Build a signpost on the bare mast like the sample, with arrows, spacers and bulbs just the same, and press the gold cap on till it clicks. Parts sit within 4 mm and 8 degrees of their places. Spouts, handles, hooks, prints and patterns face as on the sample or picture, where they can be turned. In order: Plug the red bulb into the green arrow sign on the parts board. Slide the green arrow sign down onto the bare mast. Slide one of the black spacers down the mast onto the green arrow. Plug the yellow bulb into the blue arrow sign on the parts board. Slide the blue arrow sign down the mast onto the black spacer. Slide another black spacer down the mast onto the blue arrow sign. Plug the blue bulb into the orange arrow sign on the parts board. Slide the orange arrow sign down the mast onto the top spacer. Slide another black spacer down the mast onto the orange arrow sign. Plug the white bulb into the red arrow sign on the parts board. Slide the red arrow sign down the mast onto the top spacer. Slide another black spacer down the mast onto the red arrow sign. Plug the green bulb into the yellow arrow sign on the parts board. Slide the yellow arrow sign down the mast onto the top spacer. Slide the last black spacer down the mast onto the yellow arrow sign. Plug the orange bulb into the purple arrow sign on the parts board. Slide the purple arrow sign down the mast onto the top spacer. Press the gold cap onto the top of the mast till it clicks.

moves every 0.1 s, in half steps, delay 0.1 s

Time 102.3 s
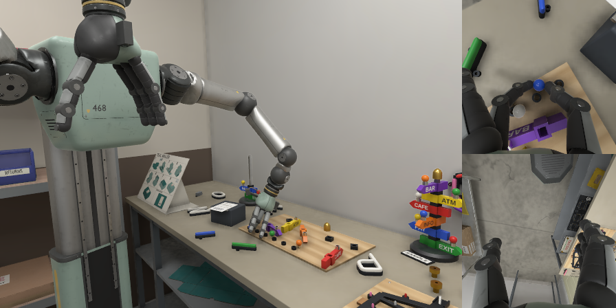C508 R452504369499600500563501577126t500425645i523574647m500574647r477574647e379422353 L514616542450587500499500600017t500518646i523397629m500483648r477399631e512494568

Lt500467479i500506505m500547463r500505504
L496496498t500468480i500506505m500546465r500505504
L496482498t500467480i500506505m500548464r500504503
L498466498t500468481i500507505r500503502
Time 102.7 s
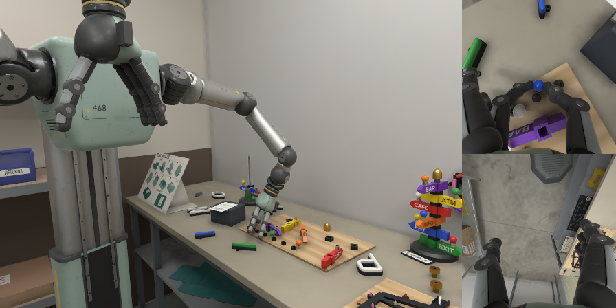C508 R452504369499600500563501577126t500425645i523574647m500574647r477574647e379422353 L514616542450587499499500600013t500515644i523404634m500485647r477407637e512494568

L502452498498496500500i500507504m500548465
L504446494498492500500i500507504r500501500
L514458490498482500500i500507504
L526474487500470500500i500507504
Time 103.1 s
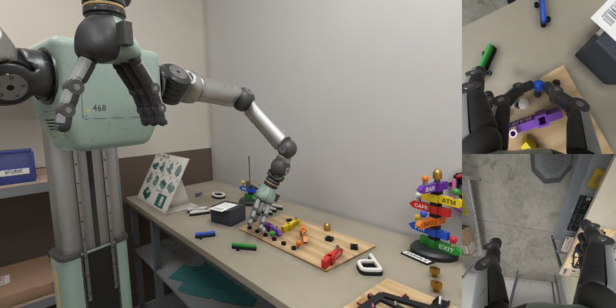C508 R452504369499600500563501577126t500425645i523574647m500574647r477574647e379422353 L515607541450587497496501600013t500515644i523412640m500485647r477413641e510489572

L541484481500458498500i500507504
L553488474500448498500
L563490470498440498500i500504502
L571492466498438498500
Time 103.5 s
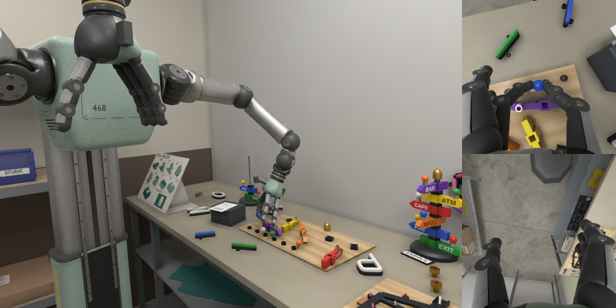C508 R452504369499600500563501577126t500425645i523574647m500574647r477574647e379422353 L524603537454587483467501594013t500515644i523419644m500485647r477416643e509487573

L577494464498436498500
L579498462498436496500
L581502464500438496500
L581506464500440498500
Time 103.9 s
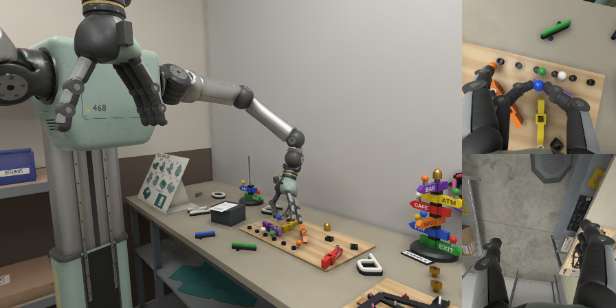C508 R452504369499600500563500577126t500425645i523574647m500574647r477574647e379422353 L542602529468587463427503568013t500515644i523422645m500485647r477416643e509487572

L571506466498448498500
L557508472498456498500
L538506483500470498500
L518502489500484498500
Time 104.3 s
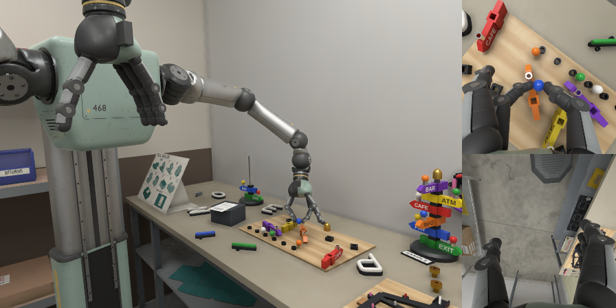C508 R452504369499600500563500577126t500425645i523574647m500574647r477574647e379422353 L557604522484587454408503538013t500515644i523422645m500485647r477416643e511490570

L508500494500490498500
L504500496
L500498498498498498500
hold
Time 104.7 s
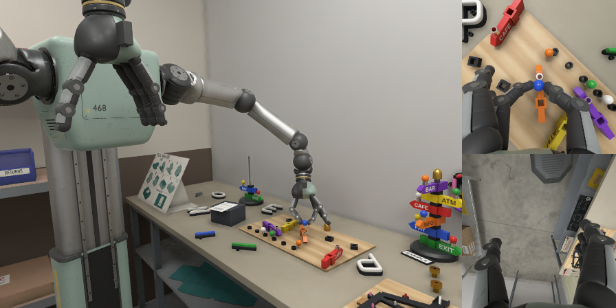C508 R452504369499600500563500577126t500425645i523574647m500574647r477574647e379422353 L562605520491587452403504526013t500515644i523422645m500485647r477416643e511491570

L498498500
hold
hold
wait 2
L494498494
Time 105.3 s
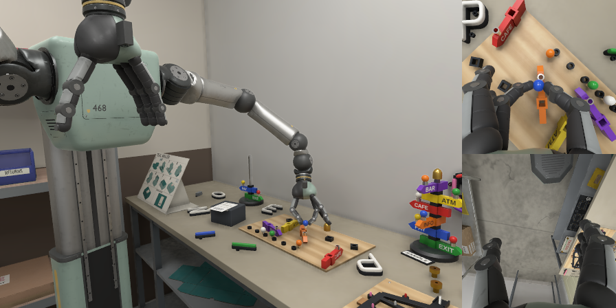C508 R452504369499600500563501577126t500425645i523574647m500574647r477574647e379422353 L562605520491587451403505525013t500515644i523422645m500485647r477416643e511491570

L490500486
L490502484
L490504484
L492506490
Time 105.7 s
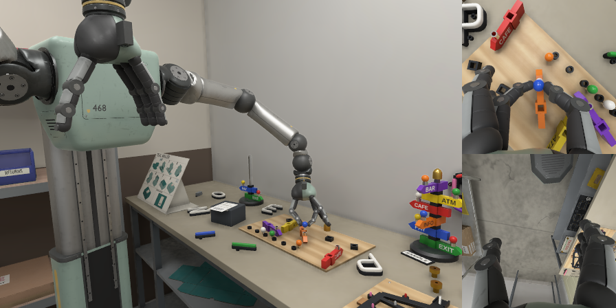C508 R452504369499600500563501577126t500425645i523574647m500574647r477574647e379422353 L561606517491587451403505525013t500515644i523422645m500485647r477416643e511491570

L494506494
L496510498e506506492
L496514500e508508490
L498508500e508508492
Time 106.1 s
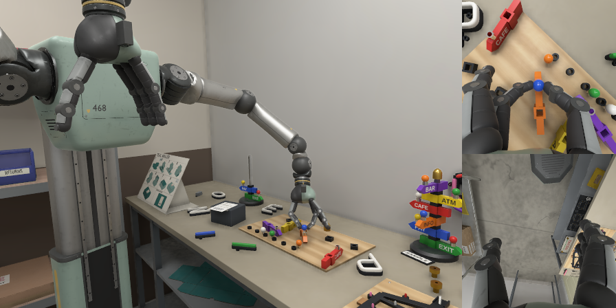C508 R452504369499600500563500577126t500425645i523574647m500574647r477574647e379422353 L560608516491587451403505526013t500515644i523422645m500485647r477416643e511492569

hold
hold
hold
L498506500
L498512500
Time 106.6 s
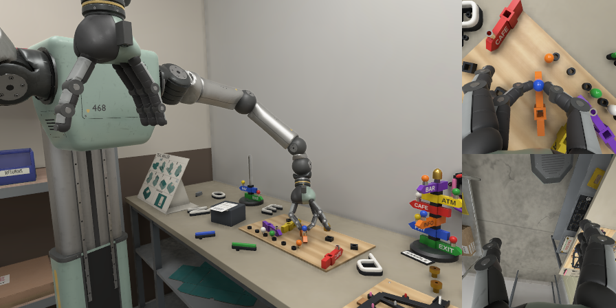C508 R452504369499600500563500577126t500425645i523574647m500574647r477574647e379422353 L560609516491587451403505525013t500515644i523422645m500485647r477416643e512492569

L498512500500498502500
L496510500t500469482i500501500m500548464
L496508500
hold
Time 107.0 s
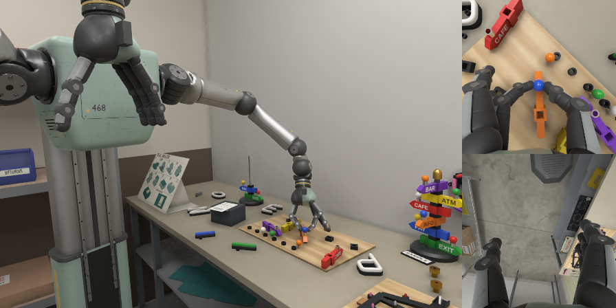C508 R451504369499600500563500577126t500425645i523574647m500574647r477574647e380422353 L561610516491586450403504525013t500515644i523422645m500485647r477416643e512494568

hold
L496508500502502500500
L496510500
L496512500502502498500
L496516500
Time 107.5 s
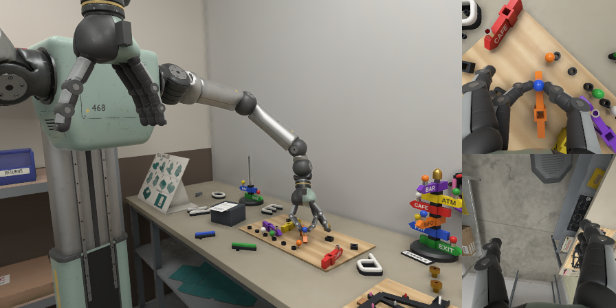C508 R451504369499600500563500577126t500425645i523574647m500574647r477574647e380422353 L561610516491587451403504525013t500515644i523423645m500485646r477416643e512494567

L496516500502500500500
Lt500468481m500548465
hold
hold
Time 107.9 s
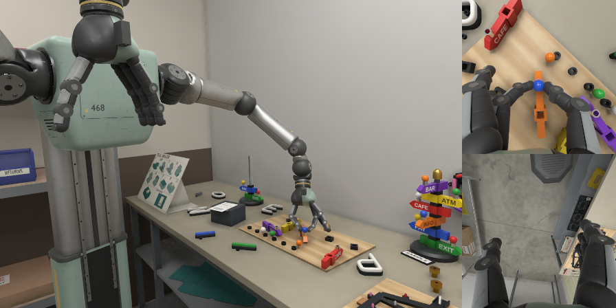C508 R451504369499600500563500577126t500425645i523574647m500574647r477574647e380422353 L561610516491587451403505526013t500515644i523423645m500485646r477416643e512494567

L496506500t500475487m500539477r500496498
L496498500t500491497m500515495r500499499
L496498500t500501500m500501500r500501500
L496498500m500500499r500501501
Lm500500499
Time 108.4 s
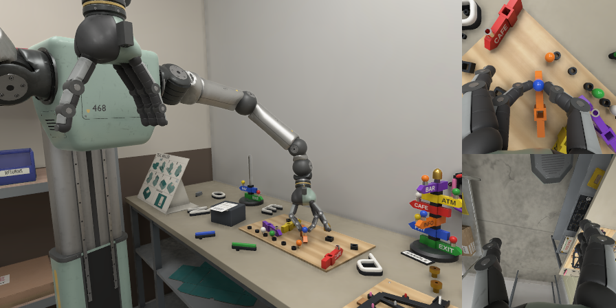C508 R452504369499600500563501577126t500425645i523574647m500574647r477574647e380422353 L561610516491587451403504526015t500516644i523423645m500484647r477416643e512493568

Lt500500499
Lt500503500i500495498m500498500r500498499
L498496500t500508500i500489494m500494500r500492495
L498484500502500500500t500513500i500486492m500490499r500488491
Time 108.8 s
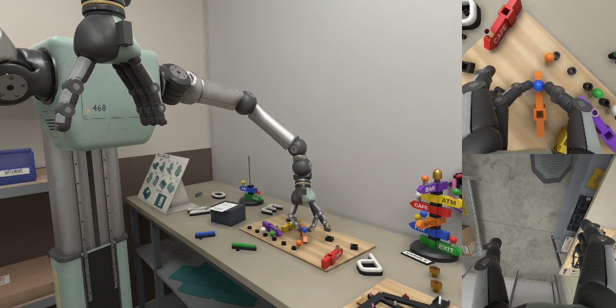C508 R452504369499600500563500577126t500425645i523574647m500574647r477574647e379422353 L560610516491587452403504526019t500518644i523422645m500482647r477415643e512493568

L498472504506498500500t500508501i500486492m500493500r500492494
L496474510514496498500i500488492m500497500r500489491
L499486518522494495500i500490492r500489491
L501500526534492493500i500495496r500491493
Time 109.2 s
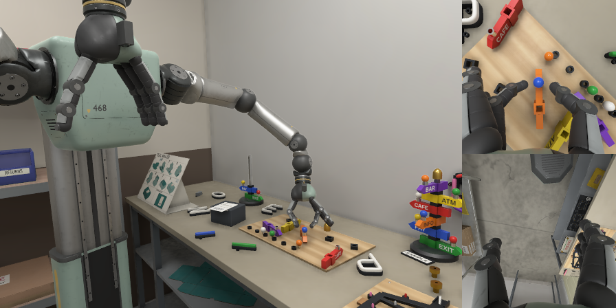C508 R452504369499600500563501577126t500425645i523574647m500574647r477574647e379422353 L561606517492590456403504524036t500527645i523404635m500474647r477407637e511490570

L503510534542488493500r500493494
L503512536544488493500
L501510532540490495500i500496496r500498498
L501506522530494497500
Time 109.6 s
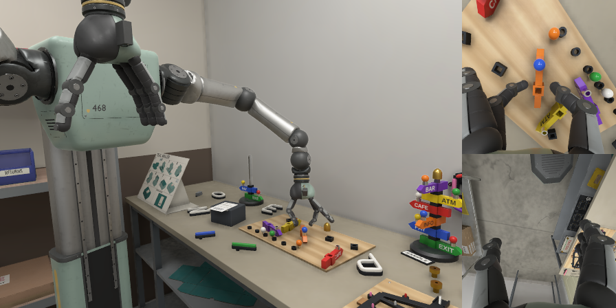C508 R452504369499600500563501577126t500425645i523574647m500574647r477574647e379422353 L562608525499599483402502517036t500528645i523400632m500474647r477398630e512490569

L500504514520496497500
L498502508512498500500
L498500506i500498498
L498500502502500502500
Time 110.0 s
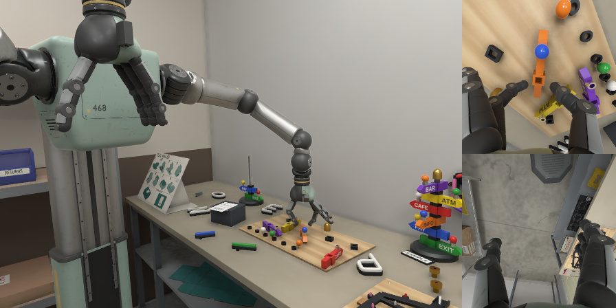C508 R452504369499600500563501577126t500425645i523574647m500574647r477574647e379422353 L562610529501600499401501514036t500528645i523401632m500474647r477397629e514492566

hold
Li500497498
L498496498
Li500496496
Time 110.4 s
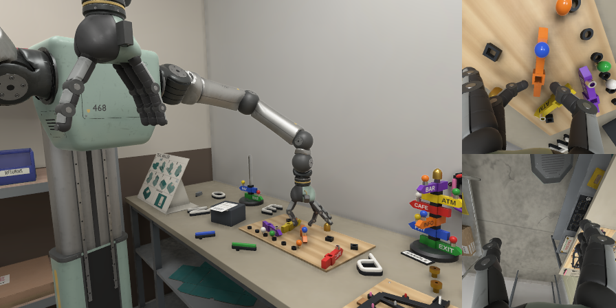C508 R452504369499600500563500577126t500425645i523574647m500574647r477574647e379422353 L562610529500600500401500514036t500528645i523402633m500474647r477397629e514493565

Li500497497
hold
hold
L498508500
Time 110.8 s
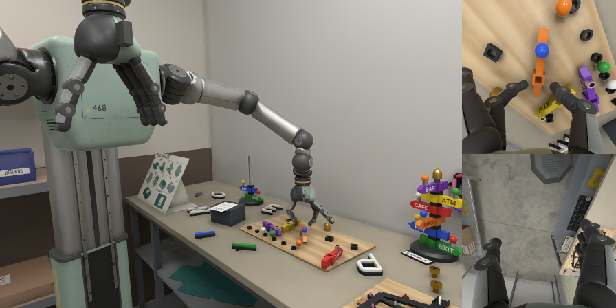C508 R452504369499600500563500577126t500425645i523574647m500574647r477574647e379422353 L562610529500600500401500514036t500528645i523398630m500474647r477397629e514493565

L498516500500502500500
L498520498
L498522498500502500500
L496522500
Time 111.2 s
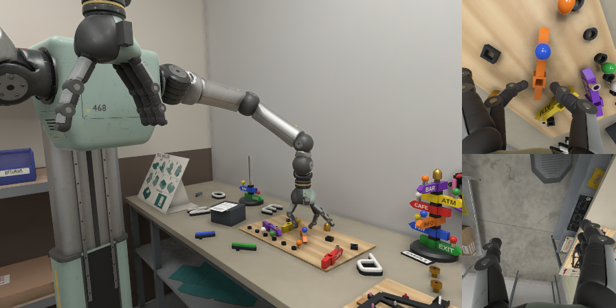C508 R452504369499600500563500577126t500425645i523574647m500574647r477574647e379422353 L563613529500600500401500515036t500528645i523398629m500474647r477397629e515495564

L496516500
L496506500
hold
hold
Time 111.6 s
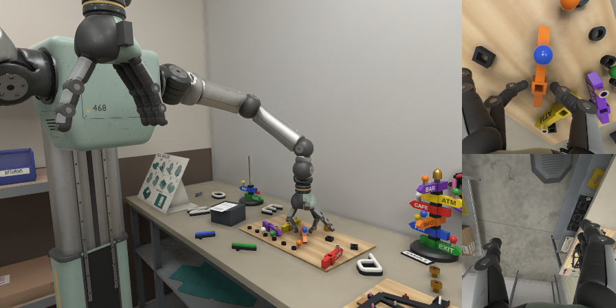C508 R452504369499600500563501577126t500425645i523574647m500574647r477574647e379422353 L563617529500600500401500516036t500528645i523398629m500474647r477397629e515497563

L498498500
Lt500497500m500502500
Lt500494500m500505500
Lm500505500
Lt500494500m500505500
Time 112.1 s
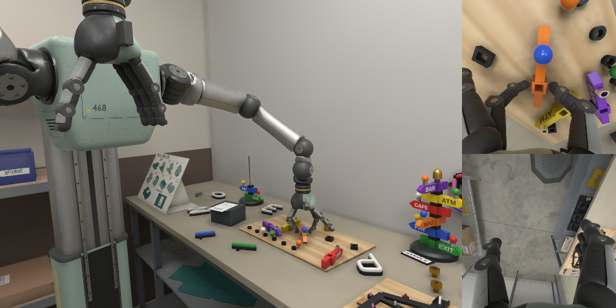C508 R452504369499600500563500577126t500425645i523574647m500574647r477574647e379422353 L563617529500600500401500516030t500525645i523398629m500477647r477397629e515497563

Lt500494500m500505500
Lt500494500m500505500
Lt500494500m500505500
Lt500493497i500501501m500511496r500501501
Lt500481491i500505504m500530485r500505504
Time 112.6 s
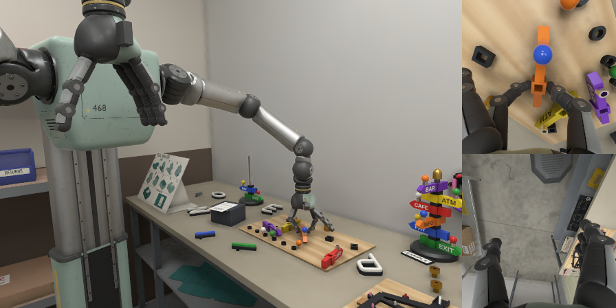C508 R452504369499600500563501577126t500425645i523574647m500574647r477574647e379422353 L563617529500600500401500516021t500519646i523398629m500481647r477397629e515497563

Lt500470483i500506505m500544471r500506505
L498494500t500468481i500506505m500547467r500506505
L498480500t500468481i500506505m500547467r500506505
L496464500i500507505r500506505
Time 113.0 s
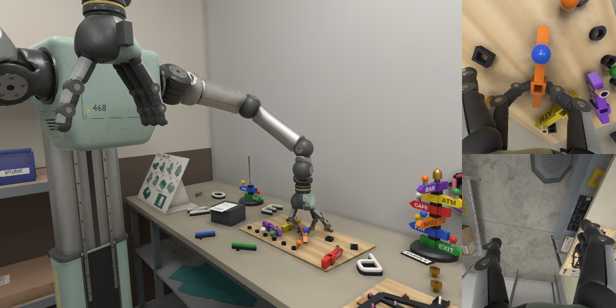C508 R452504369499600500563501577126t500425645i523574647m500574647r477574647e379422353 L563617529500600500401500516017t500517644i523403634m500482646r477403633e515497563

L494448502500502500500t500469482i500507505r500507505
L490436510500504500500i500507504m500548467r500507504
L481436527500506500500i500507504r500504503
L469438545500510502500i500507504r500505503
